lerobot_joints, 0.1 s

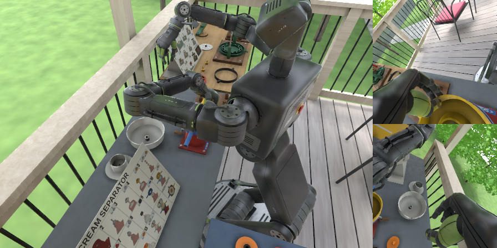R joints 93 23 -75 72 110 -75 -35, 536 -18 397, -1 3 -100, 10 99 3, 13, tips 15 27 124, 15 66 125, 6 44 74, -10 40 66, -21 39 59. L joints 87 20 -104 111 93 -46 -22, 309 -60 193, 3 7 -100, 33 94 7, 0, tips 15 -40 124, 25 -52 125, 6 -53 125, -10 -43 56, -22 -41 51. Torso joints 447. Base. Camera -175 636 964, 47 -51 -72, -74 -67 -1
{"right_j1.pos": 93.1, "right_j2.pos": 23.4, "right_j3.pos": -74.7, "right_j4.pos": 72.1, "right_j5.pos": 110.1, "right_j6.pos": -74.9, "right_j7.pos": -35.1, "right_grip.pos": 14, "right_thumb_x.pos": 15.3, "right_thumb_y.pos": 26.8, "right_thumb_z.pos": 124.5, "right_index_x.pos": 15.3, "right_index_y.pos": 66.4, "right_index_z.pos": 125.2, "right_middle_x.pos": 6.3, "right_middle_y.pos": 43.9, "right_middle_z.pos": 74.5, "right_ring_x.pos": -9.7, "right_ring_y.pos": 40.0, "right_ring_z.pos": 66.0, "right_little_x.pos": -21.3, "right_little_y.pos": 39.1, "right_little_z.pos": 59.5, "left_j1.pos": 86.8, "left_j2.pos": 19.5, "left_j3.pos": -103.8, "left_j4.pos": 111.4, "left_j5.pos": 93.2, "left_j6.pos": -46.0, "left_j7.pos": -22.0, "left_grip.pos": 0, "left_thumb_x.pos": 15.1, "left_thumb_y.pos": -40.4, "left_thumb_z.pos": 124.0, "left_index_x.pos": 25.5, "left_index_y.pos": -52.3, "left_index_z.pos": 124.8, "left_middle_x.pos": 6.0, "left_middle_y.pos": -53.4, "left_middle_z.pos": 124.7, "left_ring_x.pos": -10.0, "left_ring_y.pos": -42.9, "left_ring_z.pos": 55.9, "left_little_x.pos": -21.8, "left_little_y.pos": -41.4, "left_little_z.pos": 51.0, "t1.pos": 447.2, "forward.pos": 0.0, "left.pos": 0.0, "turn_left.pos": 0.0}

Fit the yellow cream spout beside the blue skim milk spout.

{"right_j1.pos": 93.1, "right_j2.pos": 23.3, "right_j3.pos": -74.7, "right_j4.pos": 72.1, "right_j5.pos": 110.1, "right_j6.pos": -74.9, "right_j7.pos": -35.1, "right_grip.pos": 14, "right_thumb_x.pos": 15.4, "right_thumb_y.pos": 26.7, "right_thumb_z.pos": 124.5, "right_index_x.pos": 15.0, "right_index_y.pos": 67.1, "right_index_z.pos": 125.1, "right_middle_x.pos": 6.2, "right_middle_y.pos": 43.7, "right_middle_z.pos": 74.7, "right_ring_x.pos": -9.8, "right_ring_y.pos": 40.0, "right_ring_z.pos": 66.3, "right_little_x.pos": -21.0, "right_little_y.pos": 38.7, "right_little_z.pos": 59.6, "left_j1.pos": 86.8, "left_j2.pos": 19.5, "left_j3.pos": -103.9, "left_j4.pos": 111.4, "left_j5.pos": 93.2, "left_j6.pos": -46.0, "left_j7.pos": -22.0, "left_grip.pos": 9, "left_thumb_x.pos": 15.1, "left_thumb_y.pos": -32.4, "left_thumb_z.pos": 123.0, "left_index_x.pos": 24.5, "left_index_y.pos": -60.3, "left_index_z.pos": 124.8, "left_middle_x.pos": 6.0, "left_middle_y.pos": -61.4, "left_middle_z.pos": 124.7, "left_ring_x.pos": -10.0, "left_ring_y.pos": -41.9, "left_ring_z.pos": 56.9, "left_little_x.pos": -21.2, "left_little_y.pos": -40.7, "left_little_z.pos": 51.7, "t1.pos": 447.2, "forward.pos": 0.2, "left.pos": 0.0, "turn_left.pos": 0.0}
